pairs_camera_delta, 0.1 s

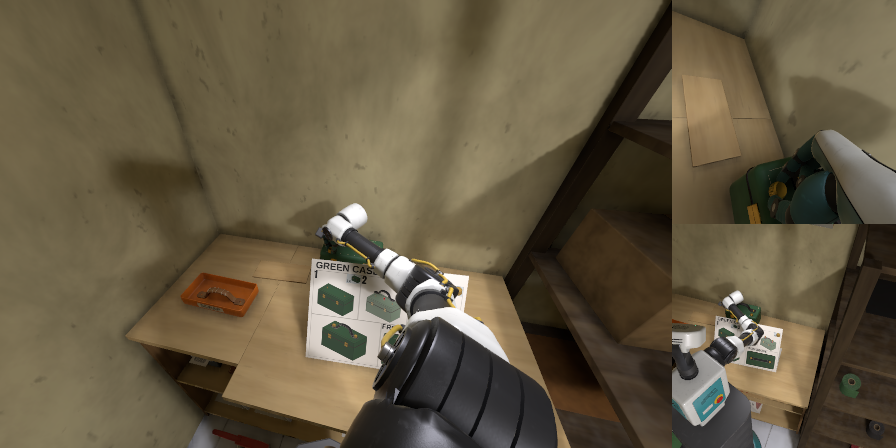R -21 90 926, 0 80 60, -55 -50 67, 7, tips 15 30 124, 16 60 125, 7 44 69, -10 40 61, -21 39 55. Base. Head -54 37. Camera 1568, 0 -80 -60

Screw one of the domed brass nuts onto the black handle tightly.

position x=+0 y=-6 z=-5 grip=-7 thumb thumb_x=+1 thumb_y=+6 thumb_z=-2 index index_x=+1 index_y=-7 index_z=-2 middle middle_x=+0 middle_y=+0 middle_z=-2 ring ring_x=+0 ring_y=+1 ring_z=-2 little little_x=+0 little_y=+1 little_z=-2 | base forward=+0 left=+0 turn_left=+0.0
